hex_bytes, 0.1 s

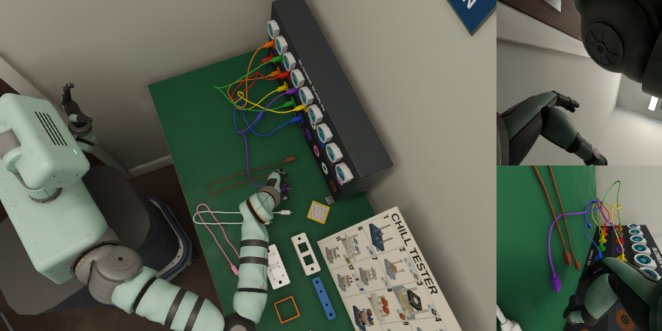R 117 1032 274, 64 76 4, -6 0 100, 15, tips 14 20 90, 14 58 91, 5 37 62. L -470 874 467, 68 -72 -13, 45 55 -71, 81, tips 13 10 103, 18 -89 104, 3 -90 105. Base. Camera 1875, 0 95 31, 100 0 0

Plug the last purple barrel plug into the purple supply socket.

82B80181D812804816D15800800800800800800800800800800800800800800800000800800800800800800800800800800800800
